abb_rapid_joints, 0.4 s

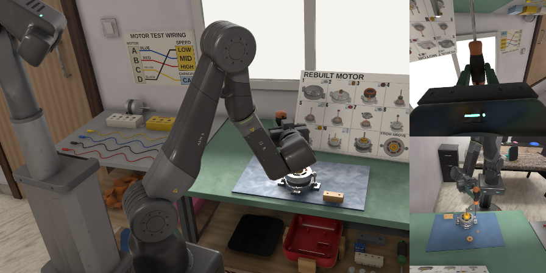R joints 41 41 114 -75 -79 25, 550 -166 234, 85 52 -6, -52 85 1, 33. Torso joints 394. Base. Camera -550 -576 813, 75 48 -45, 48 -87 -13
MoveAbsJ [40.8,41.4,113.7,-75.2,-79.3,24.7], vmax, fine, tool0;
g_MoveTo 32.8;
Set_torso [394.4];
Set_base [0.0,0.0,0.0];

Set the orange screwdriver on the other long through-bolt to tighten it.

MoveAbsJ [40.8,42.2,113.7,-75.1,-79.6,23.9], vmax, fine, tool0;
g_MoveTo 22.8;
Set_base [0.1,-0.1,0.0];
